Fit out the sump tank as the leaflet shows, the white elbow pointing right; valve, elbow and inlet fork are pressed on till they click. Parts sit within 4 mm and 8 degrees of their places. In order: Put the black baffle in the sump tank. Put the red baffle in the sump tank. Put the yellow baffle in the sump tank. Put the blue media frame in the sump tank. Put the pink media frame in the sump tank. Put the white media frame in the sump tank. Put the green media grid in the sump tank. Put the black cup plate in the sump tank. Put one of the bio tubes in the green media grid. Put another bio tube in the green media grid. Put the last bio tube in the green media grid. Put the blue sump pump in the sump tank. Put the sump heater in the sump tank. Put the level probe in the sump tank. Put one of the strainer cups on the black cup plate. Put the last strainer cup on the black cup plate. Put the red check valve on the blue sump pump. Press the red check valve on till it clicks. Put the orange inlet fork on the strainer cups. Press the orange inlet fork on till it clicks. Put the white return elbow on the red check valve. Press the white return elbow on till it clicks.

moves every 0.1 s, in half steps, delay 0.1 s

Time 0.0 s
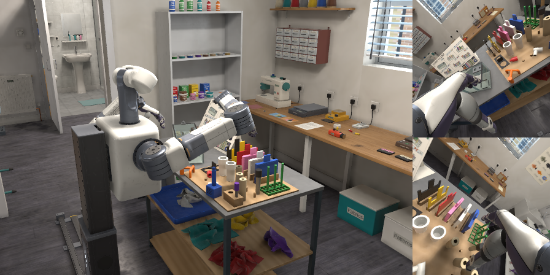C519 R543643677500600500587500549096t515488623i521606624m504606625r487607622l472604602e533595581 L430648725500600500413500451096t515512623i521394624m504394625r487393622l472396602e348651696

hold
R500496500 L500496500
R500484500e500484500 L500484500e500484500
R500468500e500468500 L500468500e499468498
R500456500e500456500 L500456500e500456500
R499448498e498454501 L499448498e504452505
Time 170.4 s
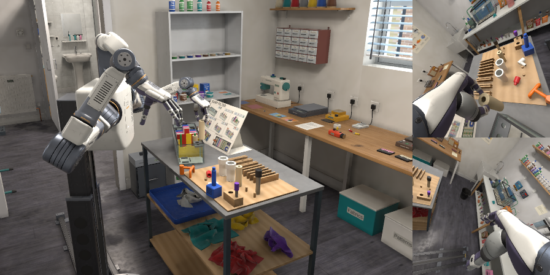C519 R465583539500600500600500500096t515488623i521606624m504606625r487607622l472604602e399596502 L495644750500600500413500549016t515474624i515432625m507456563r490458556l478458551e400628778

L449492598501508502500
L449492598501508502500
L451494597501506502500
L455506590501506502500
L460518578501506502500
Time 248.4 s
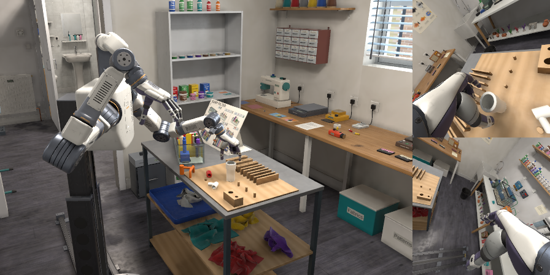C519 R465583539500600500600500500096t515488623i521606624m504606625r487607622l472604602e399596502 L533681698500600500402500519052t515499624i515408625m507457574r490460566l479461560e441658741

hold
L500516500t500494500i500505500
L502530499
L502532499t500494500i500505500
L500524500t500495500i500505500
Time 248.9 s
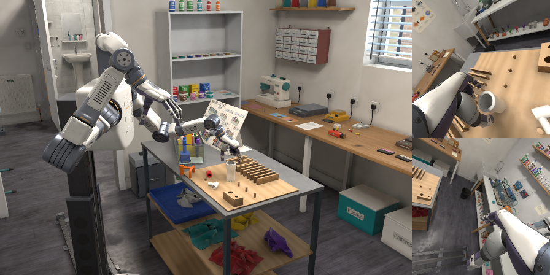C519 R465583539500600500600500500096t515488623i521606624m504606625r487607622l472604602e399596502 L533683698500600500402500519048t515496624i515410625m507457574r490460566l479461560e440659741

Lt500495500i500505500
L500502500t500495500i500505500
Lt500495500i500505500
Li500505500
Lt500497500i500505500
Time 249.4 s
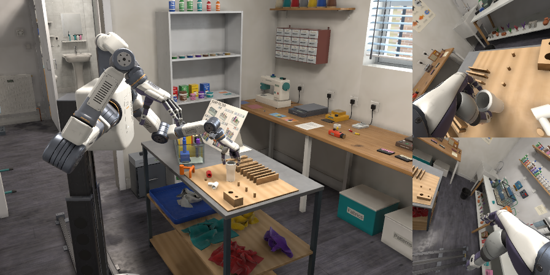C519 R465583539500600500600500500096t515488623i521606624m504606625r487607622l472604602e399596502 L533687698500600500402500519036t515489624i515418625m507457574r490460566l479461560e439659740

Lt500497500i500505500
Lt500498500i500503500
L501498502t501491499i501508499m500500498r500499498l500499498
L499488504t501484498i501515497m500500497r500500497l501500497
L499476509499498498500t501483498i502517497m500500497r500500497l501500497
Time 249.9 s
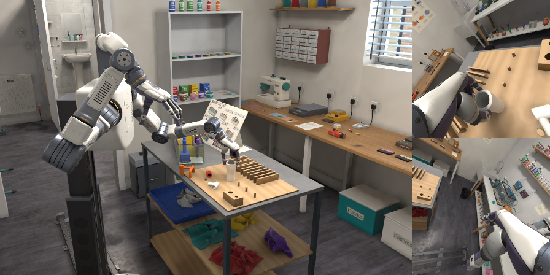C519 R465583539500600500600500500096t515488623i521606624m504606625r487607622l472604602e399596502 L534687698500600500402500519032t515486624i515422626m507457573r490460565l479461559e439659740

L493462525500494500500t501481497i502518497m500500497r500500497l501499497
L487456546500490500500m500500497r500500497l501500498
L483456571500486500500m500500497r500500497l500500498
L478464589500482500500m500500497r500500497l500500498
L477468600500478500500
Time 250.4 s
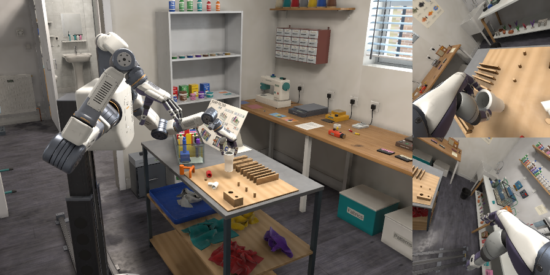C519 R465583538500600500600500500096t515488623i521606624m504606625r487607622l472604602e399596502 L531676711500600500400500510030t515485624i516423625m507457568r490460560l479461554e437656746

L476474602501478502500m500500497r500499497l500499498
L474474603501478502500
L475474605500478500500
L475474605500478500500m500499498r499499499l500499499
L476474604500478500500
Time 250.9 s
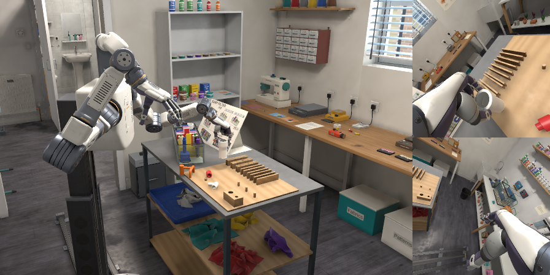C519 R465583538500600500600500500096t515488623i521606624m504606625r487607622l472604602e399596502 L524669739500600500401500489030t515485624i516423625m507457564r490459557l479459552e426650759

L475474605500478500500
L476474602500480500500m500499499r500498499
L476474602501480502500
L475472605503478501500
L475474605502478499500
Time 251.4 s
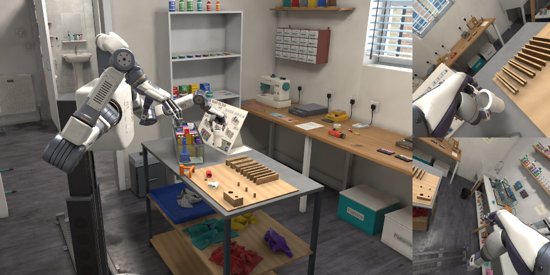C519 R465583539500600500600500500096t515488623i521606624m504606625r487607622l472604602e399596502 L518663764500600499404500471031t515485624i516423625m507455562r490457556l478459551e417643768

L476476602500478500500
L473474601500478500500
L471474601500478500500
L468474598501478502500
L462472598503478501500
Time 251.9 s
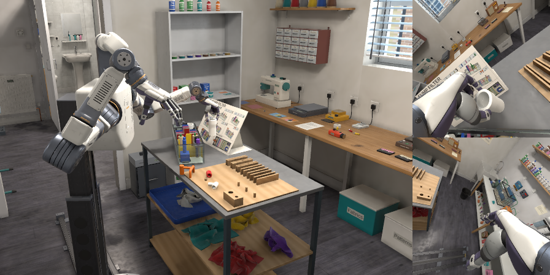C519 R465583539500600500600500500096t515488623i521606624m504606625r487607622l472604602e399596502 L509655796500600499413500450031t515485624i516423625m507455562r490457556l478459551e411636773

L453472595502478499500
L443474590502478499500
L432474583501478502500
L425474574501478502500
L420474565502480499500
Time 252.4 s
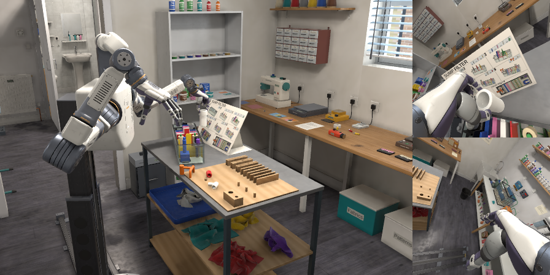C519 R465583539500600500600500500096t515488623i521606624m504606625r487607622l472604602e399596502 L496648818500600499424500435031t515485624i516423625m507455562r490457556l478459551e406632776

L414476561500480500500
L411478558501480502500
L411480556501480502500
L412488553501480502500
L419500549501482502500
